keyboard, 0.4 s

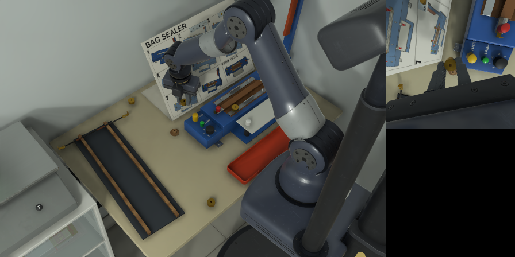R -36 1071 1033, 5 99 14, 93 0 -36, 22. Base. Camera 1185, 0 76 65, 100 0 0

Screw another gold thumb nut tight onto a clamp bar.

> d78 f1 w29 q14 x22
